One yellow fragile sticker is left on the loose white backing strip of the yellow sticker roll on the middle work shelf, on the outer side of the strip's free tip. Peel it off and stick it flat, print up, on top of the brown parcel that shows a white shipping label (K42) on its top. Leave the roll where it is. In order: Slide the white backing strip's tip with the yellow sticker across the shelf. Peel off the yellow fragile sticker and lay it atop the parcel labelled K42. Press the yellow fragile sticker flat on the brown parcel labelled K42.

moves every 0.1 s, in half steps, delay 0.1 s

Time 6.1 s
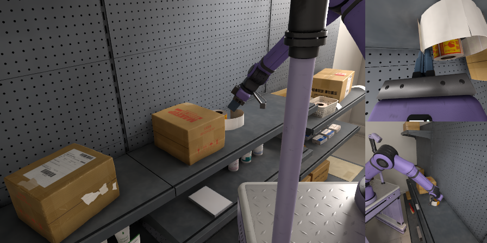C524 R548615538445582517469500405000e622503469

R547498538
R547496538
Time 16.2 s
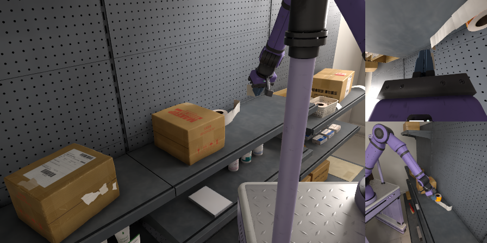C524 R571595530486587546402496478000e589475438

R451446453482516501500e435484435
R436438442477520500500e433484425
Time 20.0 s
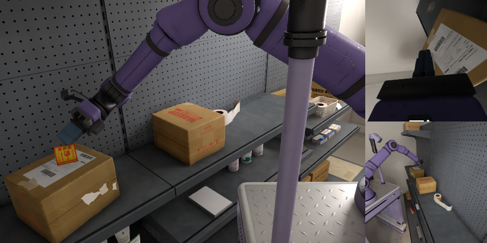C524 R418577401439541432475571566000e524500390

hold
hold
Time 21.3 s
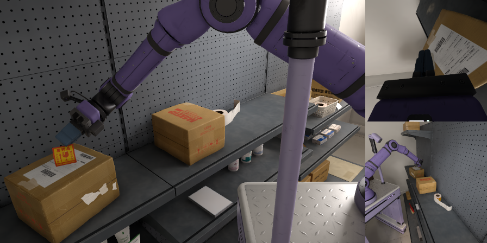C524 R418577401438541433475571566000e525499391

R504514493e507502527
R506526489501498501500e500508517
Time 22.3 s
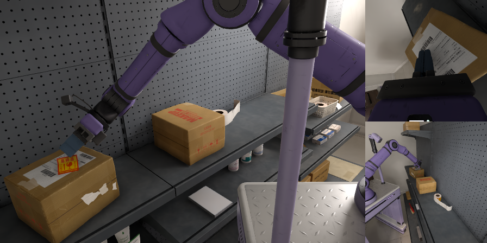C524 R418586403433550446467545583000e526498394

R501506499534502512500e503486469
R503506494532500513500e505486473
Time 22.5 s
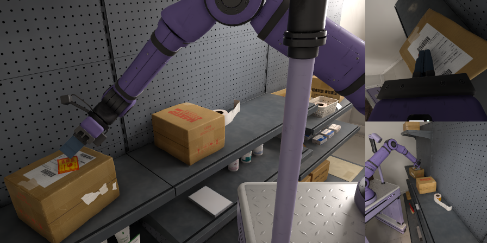C524 R418587403430554452466533588000e526496391

R504506496532500513500e505488476
R503508497531500512500
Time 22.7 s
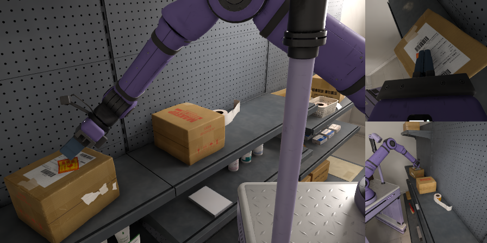C524 R418588403428555459464521591000e527495388

R501506496527500510500
R501508496524502507500
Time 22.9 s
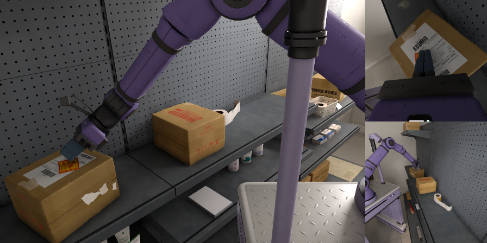C524 R418588402425556465463509593000e528494386

R501508496514502503500
R501508499504500501515
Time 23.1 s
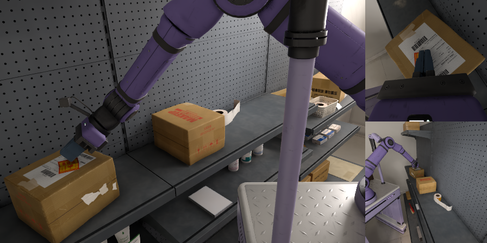C524 R418588402423557470464501593000e528492384

hold
hold
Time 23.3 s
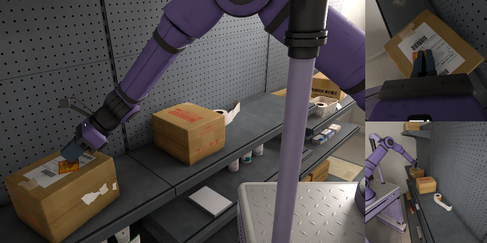C524 R418589402423557470464500593014e528492383

hold
hold
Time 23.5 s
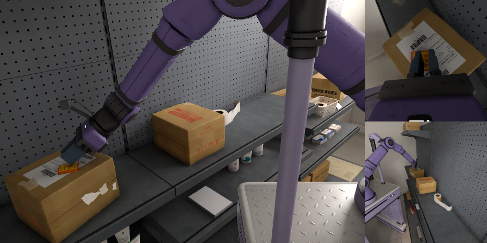C524 R418590402423557470464500593015e528493384

hold
hold
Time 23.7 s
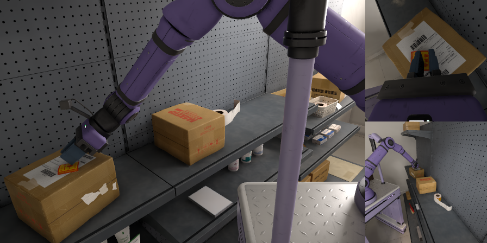C524 R418590402423557470464500593015e528493384

hold
R502490487500500500485e507492504
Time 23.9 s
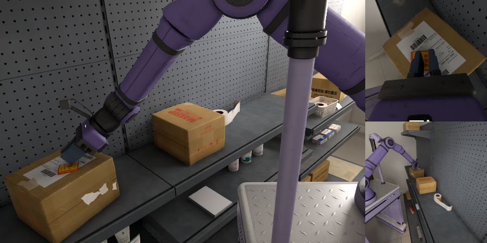C524 R418590402423557470464500593015e528493384

R500486477e513488513
R499492476501502499500e510490513
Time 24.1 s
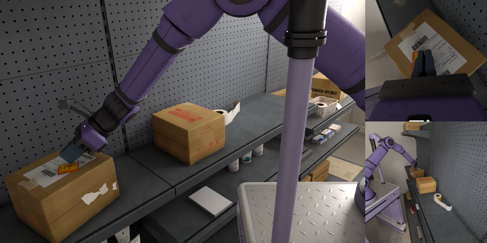C524 R418588400423557470464500593000e528492384

R500504477e504496510
R502510484e501502513
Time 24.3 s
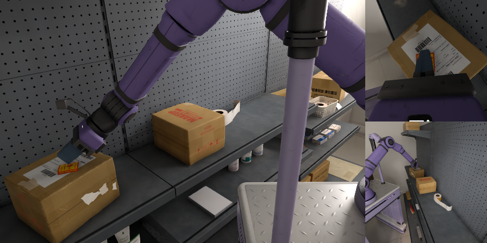C524 R418588398424557471464500593000e530491385

R501512496e498506516
R501514499
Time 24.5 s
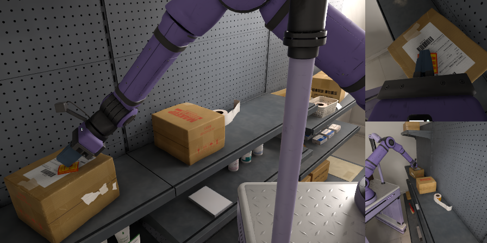C524 R418590397424558471464500593000e530491387

R501512499
R504510499
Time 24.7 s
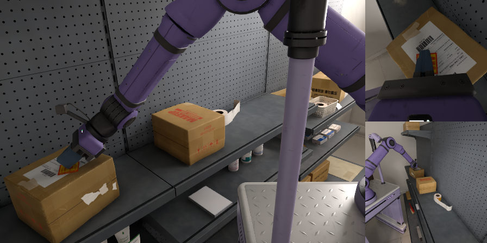C524 R418591397423557471464500593000e529492388

hold
R501510499
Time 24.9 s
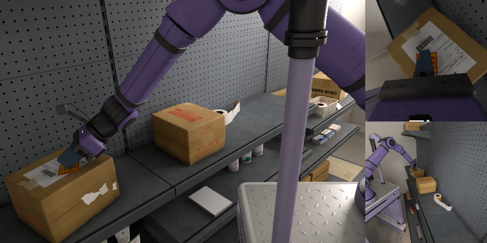C524 R418591397423557471464500593000e529492388

hold
hold
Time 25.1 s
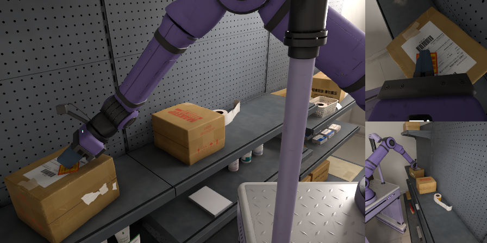C524 R418591397423557471464500593000e529492388

R503504497
R503500497501500499530
hold
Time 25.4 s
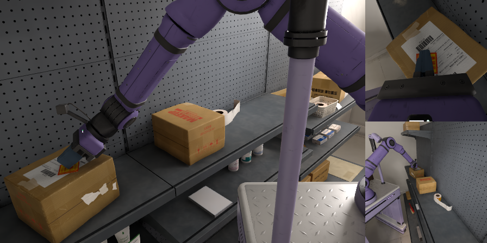C524 R418591397423557471464500593000e529492388

R501500499
R501500499
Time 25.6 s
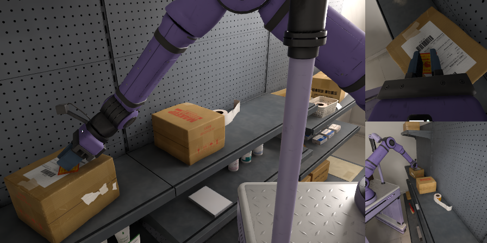C524 R418591397423557471464500593030e530492388

R501496499
R501480499
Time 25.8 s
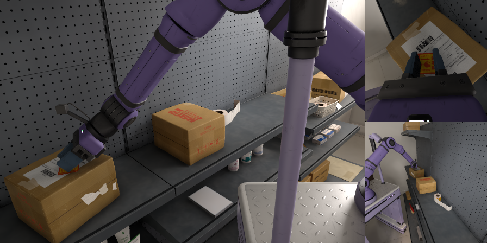C524 R418591397423557471464500593030e529492388

R504460499500500500540
R514446503
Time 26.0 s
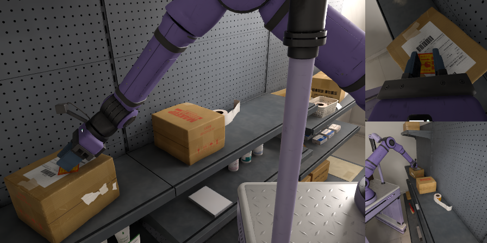C524 R418589397424558471464500593030e530491388

R528438509
R545430515
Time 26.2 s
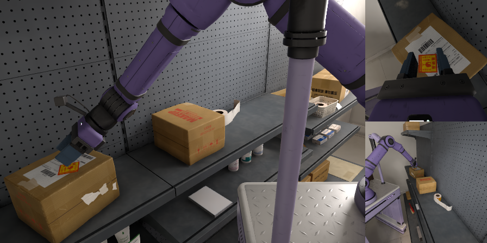C524 R419584397423557471464500593055e533488388

R555426519
R552434516e552452494
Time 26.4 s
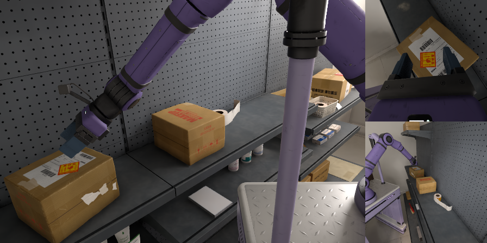C524 R423577399423557471464500593070e538482388

R542446515e543462492
R524470505
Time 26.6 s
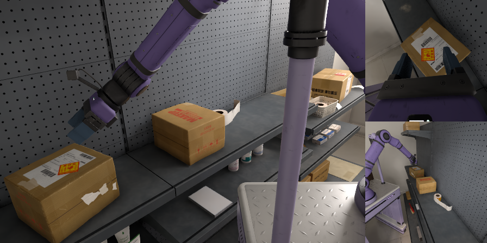C524 R429569401423557471464500593070e544477388

R510488502
hold
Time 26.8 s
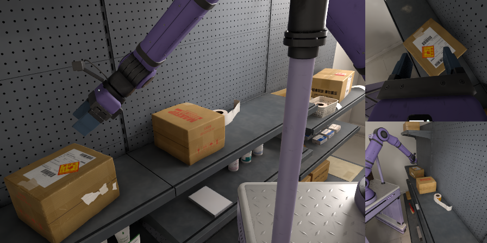C524 R432566402423557471464500593070e547474387

hold
hold
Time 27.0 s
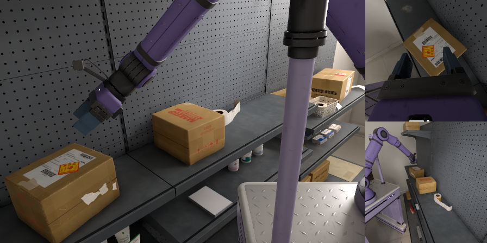C524 R432566402424557471464500593070e548474387

hold
hold
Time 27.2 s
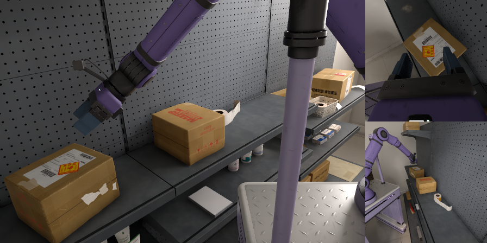C524 R432566402424558471464500593070e548474387

hold
hold
